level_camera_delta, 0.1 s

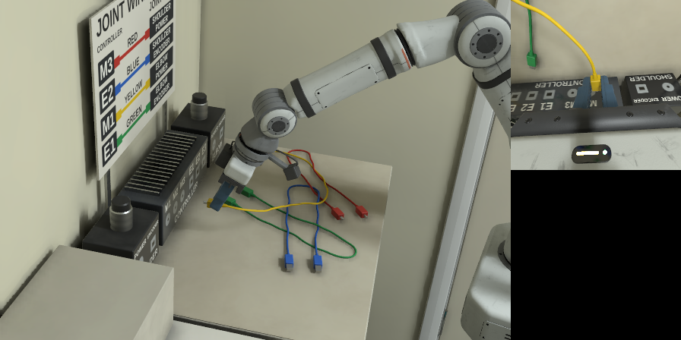R -22 776 1208, -41 91 9, -21 0 -98, 15. Camera 868, 3 50 86, 100 -6 0

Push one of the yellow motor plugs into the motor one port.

R479526474500501500485
